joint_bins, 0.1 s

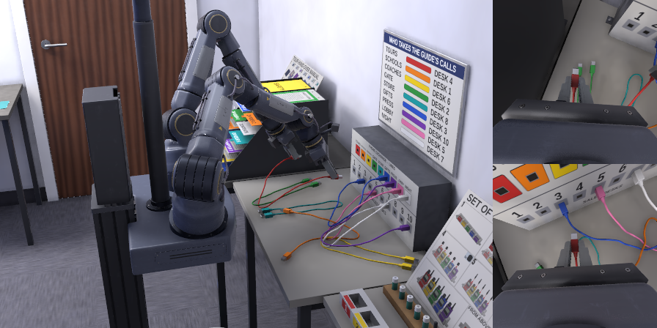R joints -68 82 -49 72 13 39 57, 548 130 102, 48 -16 -86, -31 -95 0, 14. L joints 13 26 3 126 -113 23 109, 459 295 115, 49 14 -86, 29 -96 1, 14. Torso joints 531. Base. Camera -91 -1559 938, 18 90 -40, 98 -21 -3

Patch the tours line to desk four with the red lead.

138 116 135 132 123 120 105 0 124 129 129 118 153 125 97 0 128 128 128 128
